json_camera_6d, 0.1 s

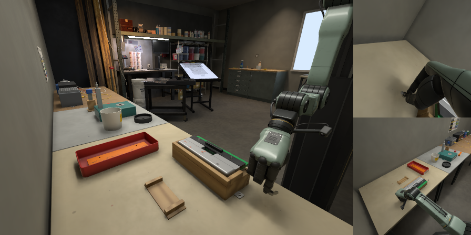R 256 199 468, -8 96 27, -74 13 -67, 0, tips 19 42 149, 23 58 149, 8 52 86, -13 48 76. Base. Camera 395, 0 -94 -34
{"arm": {"position": [0.256, 0.199, 0.468], "rotation": [0.674, 0.250, -0.695, -0.735, 0.130, -0.665], "gripper": 0.000, "thumb": [0.019, 0.042, 0.149], "index": [0.023, 0.058, 0.149], "middle": [0.008, 0.052, 0.086], "ring": [-0.013, 0.048, 0.076]}, "base": [0.000, 0.000, 0.000]}

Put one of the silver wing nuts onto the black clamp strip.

{"arm": {"position": [0.256, 0.189, 0.464], "rotation": [0.674, 0.250, -0.695, -0.735, 0.132, -0.665], "gripper": 0.000, "thumb": [0.021, 0.061, 0.143], "index": [0.025, 0.048, 0.145], "middle": [0.009, 0.052, 0.082], "ring": [-0.013, 0.048, 0.074]}, "base": [0.000, 0.000, 0.000]}
